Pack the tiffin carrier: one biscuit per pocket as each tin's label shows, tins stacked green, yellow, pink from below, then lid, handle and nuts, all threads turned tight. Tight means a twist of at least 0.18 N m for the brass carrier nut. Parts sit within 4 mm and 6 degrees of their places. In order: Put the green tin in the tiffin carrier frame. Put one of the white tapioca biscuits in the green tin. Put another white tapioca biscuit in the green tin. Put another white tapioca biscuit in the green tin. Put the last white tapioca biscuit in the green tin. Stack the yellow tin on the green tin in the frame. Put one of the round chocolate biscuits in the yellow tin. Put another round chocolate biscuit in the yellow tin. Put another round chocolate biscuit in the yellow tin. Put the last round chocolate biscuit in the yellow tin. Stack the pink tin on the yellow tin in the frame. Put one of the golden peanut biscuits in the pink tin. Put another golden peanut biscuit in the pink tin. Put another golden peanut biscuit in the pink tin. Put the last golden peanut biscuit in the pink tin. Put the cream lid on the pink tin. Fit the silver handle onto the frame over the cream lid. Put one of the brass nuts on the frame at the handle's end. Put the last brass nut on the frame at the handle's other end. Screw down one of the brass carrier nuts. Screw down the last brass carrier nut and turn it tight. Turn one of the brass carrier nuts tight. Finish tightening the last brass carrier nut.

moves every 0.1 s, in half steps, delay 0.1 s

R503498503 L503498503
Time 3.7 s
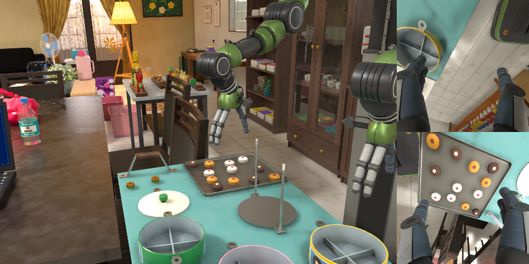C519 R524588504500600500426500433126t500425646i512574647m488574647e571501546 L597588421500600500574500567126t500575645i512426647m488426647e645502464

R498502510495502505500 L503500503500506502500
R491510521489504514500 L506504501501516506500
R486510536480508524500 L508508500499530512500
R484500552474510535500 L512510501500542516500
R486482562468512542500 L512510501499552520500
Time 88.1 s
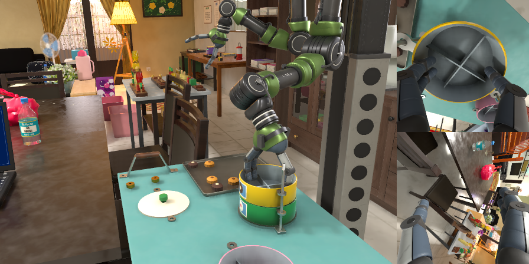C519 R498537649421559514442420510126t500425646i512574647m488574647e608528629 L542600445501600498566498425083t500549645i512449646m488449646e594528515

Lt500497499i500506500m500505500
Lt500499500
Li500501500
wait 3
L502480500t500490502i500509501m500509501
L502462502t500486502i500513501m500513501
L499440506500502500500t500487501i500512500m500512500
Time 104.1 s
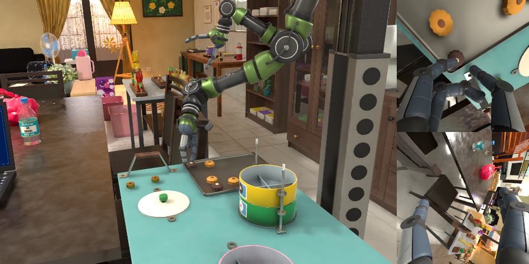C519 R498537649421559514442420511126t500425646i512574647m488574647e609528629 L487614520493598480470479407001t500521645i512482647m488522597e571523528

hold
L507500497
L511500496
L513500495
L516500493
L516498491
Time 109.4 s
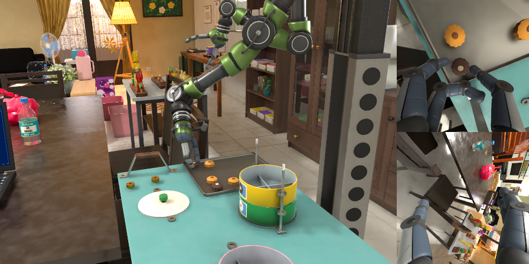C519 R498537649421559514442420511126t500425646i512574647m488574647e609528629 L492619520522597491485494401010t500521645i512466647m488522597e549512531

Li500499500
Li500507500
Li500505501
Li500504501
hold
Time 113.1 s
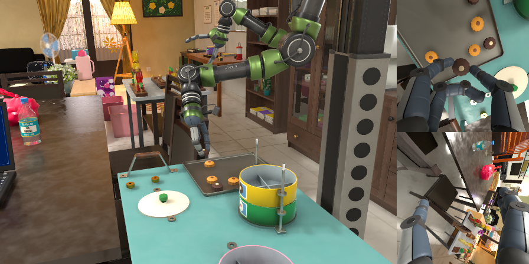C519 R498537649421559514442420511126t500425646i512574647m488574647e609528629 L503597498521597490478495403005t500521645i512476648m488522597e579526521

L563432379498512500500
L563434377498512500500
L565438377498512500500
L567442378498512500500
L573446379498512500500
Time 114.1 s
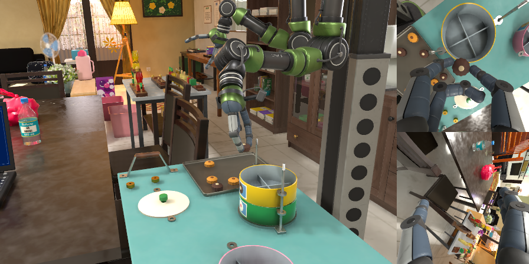C519 R498537649421559514442420510126t500425646i512574647m488574647e608528629 L530578452520597486463495407005t500520645i512476648m488522597e600529520

L610538423498510502500
L603556437498508502500
L580562457498508500500
L553558473
L529542488
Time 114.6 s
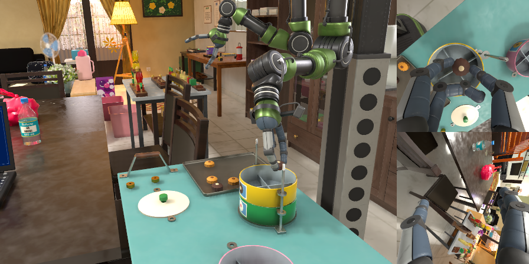C519 R498537649421559514442420511126t500425646i512574647m488574647e608528629 L547586441519597485458494409005t500520645i512476648m488522597e605528525

hold
hold
hold
hold
hold
L504512499
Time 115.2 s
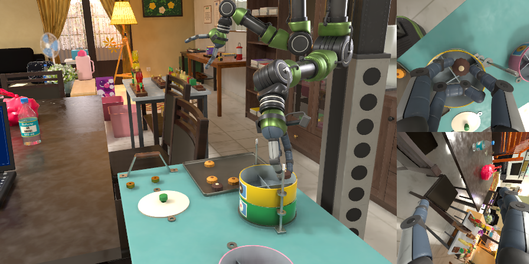C519 R498537649421559514442420510126t500425646i512574647m488574647e608528629 L549591440519597484457494410005t500520645i512476648m488522597e606528526

L504528499
L504548499
L504560501
L502558500500500502500
L502550500
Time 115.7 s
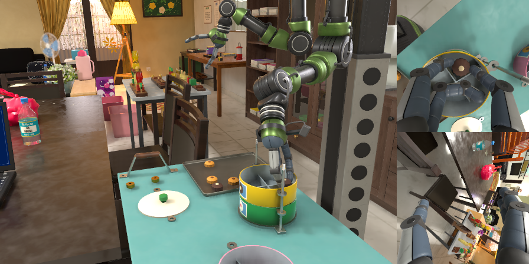C519 R498537649421559514442420510126t500425646i512574647m488574647e608528629 L550599439519597484457494410005t500520645i512476648m488522597e605528525

L502532500
hold
hold
hold
hold
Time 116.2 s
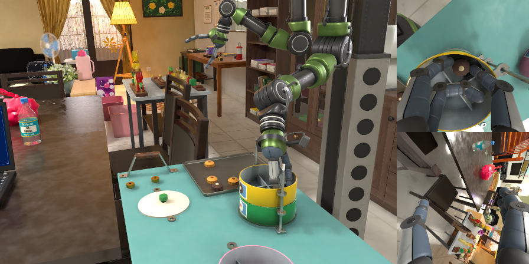C519 R498537649421559514442420510126t500425646i512574647m488574647e608528629 L550603439518597484457493410005t500520645i512476648m488522597e605528524

Lt500501500i500498500
Li500496500
Li500495500
Lt500499500i500498500
Li500501500
hold
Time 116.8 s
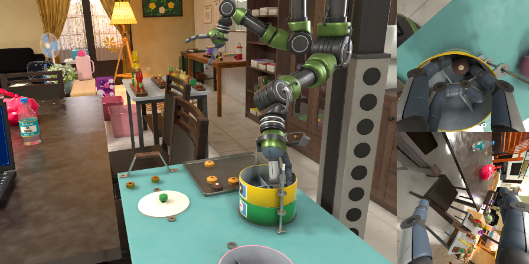C519 R498537649421559514442420510126t500425646i512574647m488574647e608528629 L550603439518597484457493410006t500521645i512472648m488522597e605528524

Li500501499
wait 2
L502480500
L502460500
L502436500
L497422503502500502500
L479420510505502505500
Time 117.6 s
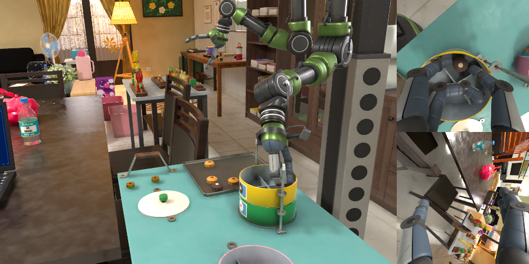C519 R498537649421559514442420510126t500425646i512574647m488574647e608528629 L550596439518597484457493410006t500520645i512473647m488522597e606528526

L454430520508502508500
L423450532512502511500
L400468543513504515500
L388484552516504518500
L385498564518504520500
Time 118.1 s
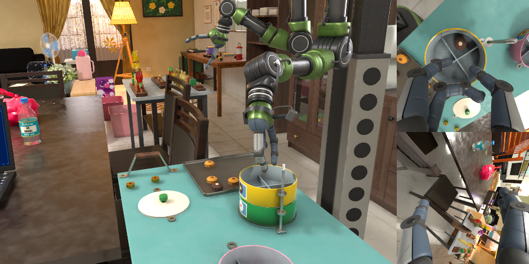C519 R498537649421559514442420510126t500425646i512574647m488574647e608528629 L535586445511599490456496410006t500520645i512473647m488522597e603529522

L394508578520504521500
L403516591519504523500
L421526605519504523500
L435534612521504523500
L447550613520502521500
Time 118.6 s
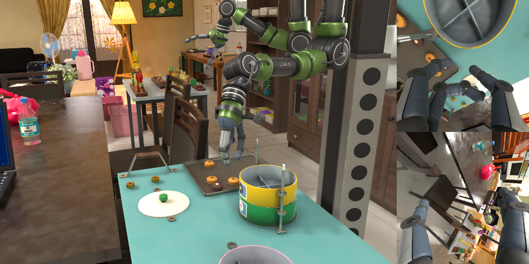C519 R498537649421559514442420510126t500425646i512574647m488574647e608528629 L516590462497600502454501411006t500520645i512473647m488522597e601529520

L457564607520502521500
L468582587518502519500
L479594567516502518500
L488590542513502513500
L495572523510500510500
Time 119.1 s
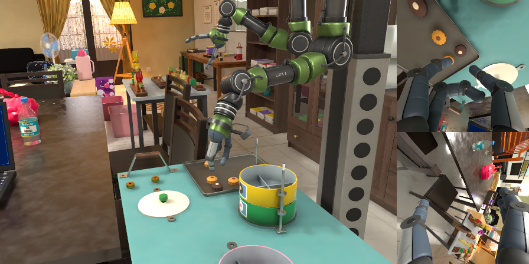C519 R498537649421559514442420511126t500425646i512574647m488574647e608528629 L509605479485598514452505412006t500520645i512473647m488522597e603529521

L498546510
hold
L502508500502500502500
hold
hold
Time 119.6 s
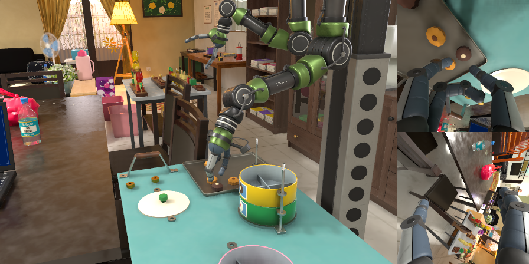C519 R498537649421559514442420510126t500425646i512574647m488574647e608528629 L509611480482597516452506412006t500520645i512473647m488522597e602529521

hold
Li500495499
hold
hold
hold
hold
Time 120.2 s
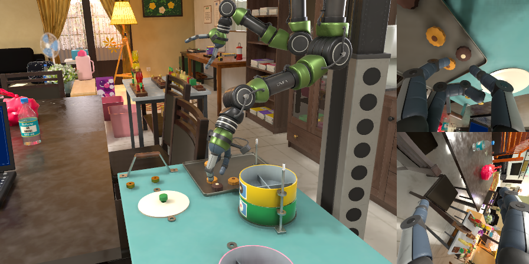C519 R498537649421559514442420511126t500425646i512574647m488574647e608528629 L509611480482597517452506412008t500520645i512468646m488522597e602529521

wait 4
L500512500
L500522498
L500534498
L500536498
L504532501
L507524504
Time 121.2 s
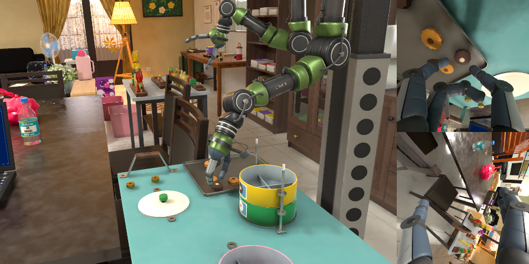C519 R498537649421559514442420511126t500425646i512574647m488574647e608528629 L509615480482597517452506412008t500520645i512468646m488522597e600529520

L507514504
hold
hold
hold
hold
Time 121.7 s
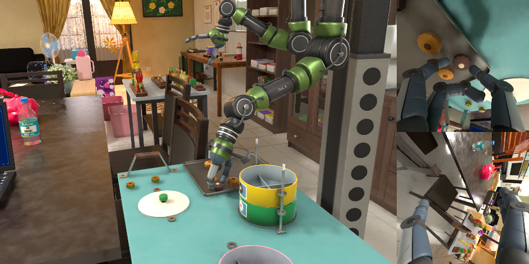C519 R498537649421559514442420511126t500425646i512574647m488574647e608528629 L509618480482597517452506412008t500520645i512468646m488522597e600529520

Li500504501
hold
Li500504501
Li500505500
Li500505500
Li500506500
Li500505500
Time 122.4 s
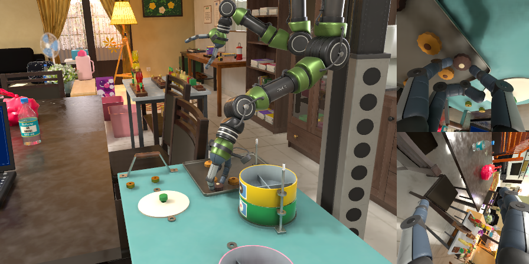C519 R498537649421559514442420511126t500425646i512574647m488574647e608528629 L509618480482597517452506412005t500521646i512474647m488522597e600529520

Li500505500
Li500506500
hold
Lt500498499
Lt500497499
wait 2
L500482500
L499464496
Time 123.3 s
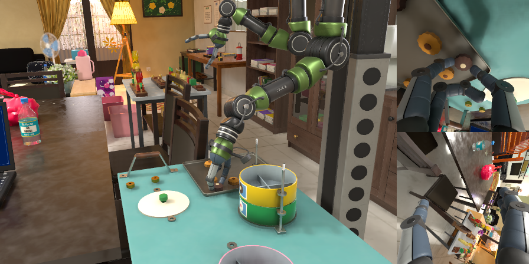C519 R498537649421559514442420511126t500425646i512574647m488574647e608528629 L509618480482597517452506412005t500522646i512477648m488522597e600529520

L495440478
L488426454500498500500
L480424426500496500500
L473428404500494500500
L478434390500494500500
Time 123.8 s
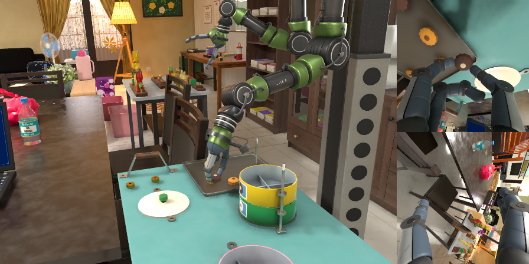C519 R498537649421559514442420511126t500425646i512574647m488574647e608528629 L507605471482597516454506412005t500522646i512477648m488522597e598528519

L487434384500494500500
L519432398500494500500
L552432417498494500500
L586436446498494500500
L609442472498494500500
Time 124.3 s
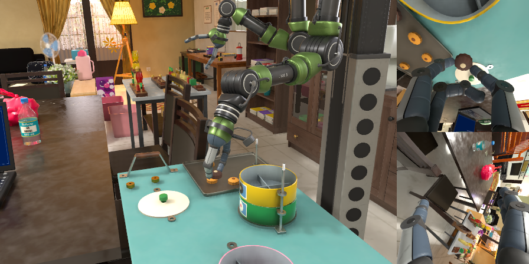C519 R498537649421559514442420510126t500425646i512574647m488574647e608528629 L510593453481597515457506410005t500522646i512477648m488522597e595528515

L617454490500494500500
L613470499
L590494502
L561512502500498498500
L534518502
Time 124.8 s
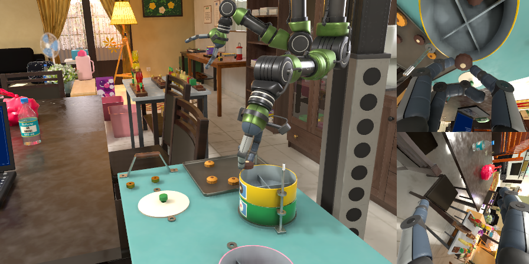C519 R498537649421559514442420511126t500425646i512574647m488574647e608528629 L530588451481597515460506409005t500522646i512477648m488522597e604528524

hold
hold
hold
hold
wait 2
L502512502
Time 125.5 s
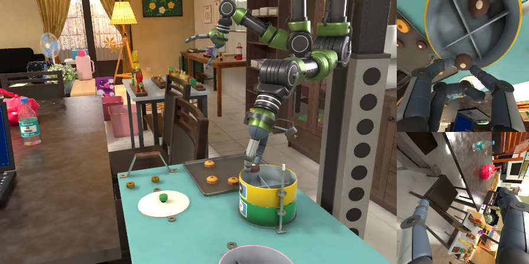C519 R498537649421559514442420510126t500425646i512574647m488574647e608528629 L532590452481597515460506408005t500522646i512477648m488522597e605528525

L502528502
L502548502
L502560502
L502560500
L502550500
